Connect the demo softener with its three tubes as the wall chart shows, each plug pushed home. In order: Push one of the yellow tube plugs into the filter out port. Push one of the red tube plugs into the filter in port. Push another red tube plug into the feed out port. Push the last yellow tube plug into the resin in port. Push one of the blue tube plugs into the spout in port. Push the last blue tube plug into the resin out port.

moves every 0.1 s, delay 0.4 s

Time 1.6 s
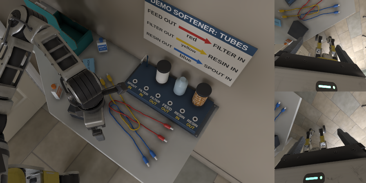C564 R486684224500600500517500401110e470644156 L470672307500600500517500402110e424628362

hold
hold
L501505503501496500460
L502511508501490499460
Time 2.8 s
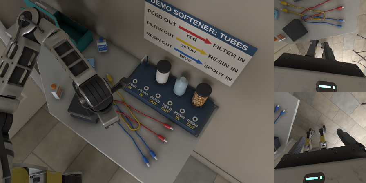C564 R486683224500600500516500401110e469644155 L473685315504600505554502416027e423633366

L502521521502470494500
L503519521502470493500
L502518520502470493500
L501517520501470493500
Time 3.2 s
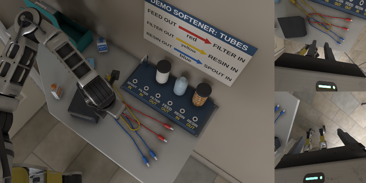C564 R486683224500600500516500401110e469644155 L474697326508599513589499454027e419638370

L501516520501471493500e494505504
L501514520501471493500
L501512519501470492500
L500512518501470492500
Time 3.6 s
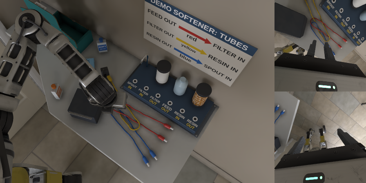C564 R486683224500600500516500401110e469644155 L475705335510598520599490497027e416642372

L500511518501471492500
L500511518501471492500e496513504
L499510517501470492500e497511503
L499509517501470492500
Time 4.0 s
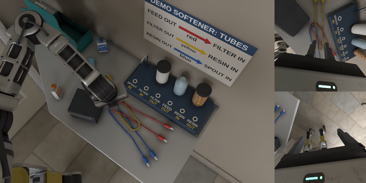C564 R486683224500600500516500401110e469644155 L476711343511596525592480534027e415644374

L499507516502471491500
L498507516502471491500
L498507516502471492500
L498506515502470492500
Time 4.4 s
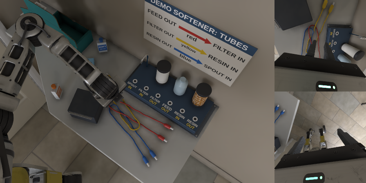C564 R486683224500600500516500401110e469644155 L475715350510595531565470570027e413648375

L498506514502470491500
L498506514502471491500e501502500
L498506514503471491500e503500499
L498505513504471491500e504500499
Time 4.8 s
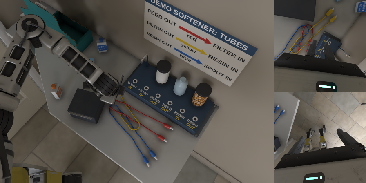C564 R486683224500600500516500401110e469644155 L475719358506592538519462590027e413651376

L497504512504471491500
L497504511504471490500
L497505511505472490500
L497505511506472491500
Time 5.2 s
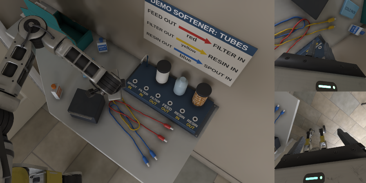C564 R486683224500600500516500401110e469644155 L474721363502590543479459589027e413651376

L497506510506472491500
L497505509507472490500
L497505509508472490500e509502497
L497506509508472490500e510500496
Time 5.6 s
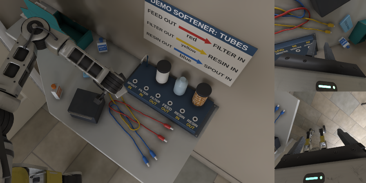C564 R486683224500600500516500401110e469644155 L472723369494587549435459564027e415653375

L497507508509472490500
L497507507510473490500
L497507506510473489500
L497508506511474489500
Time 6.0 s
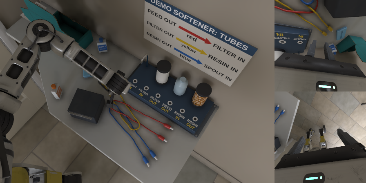C564 R486683224500600500516500401110e469644155 L471726373485583553410466526027e419654374

L497508505512475489500
L498510504512476489500
L497513505510480491500
L496515506508485494500
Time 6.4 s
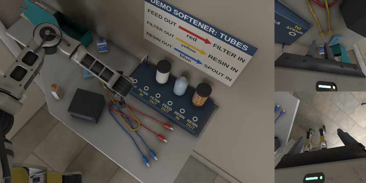C564 R486683224500600500516500401110e469644155 L470729376475578558403481484027e424657372

L497513505504492496500
L498510503501497498500
L499505502
hold
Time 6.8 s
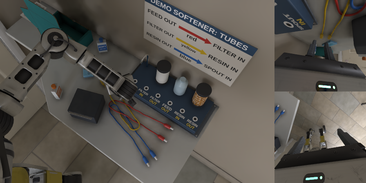C564 R486683224500600500516500401110e469644155 L468734378467572560411498454027e428661370

L500500500500500500500
hold
hold
L498505503501500500500
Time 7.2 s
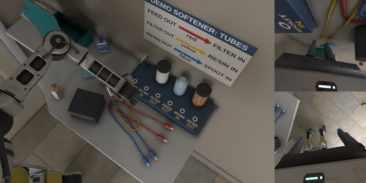C564 R486683224500600500516500401110e469644155 L468737379466572560413500451027e428662370

L495510507501500501500
L492515511501499501500e500503500
L491517513501499501500
L492516513
L493513511
L495508508e494508503
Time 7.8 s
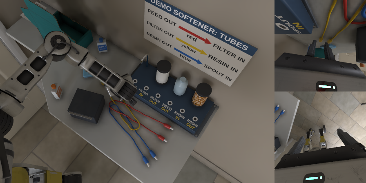C564 R486683224500600500516500401110e469644155 L466740381465572561413500451027e428663370

L498505505e493508503
L498504503
L498504503500500500473
hold
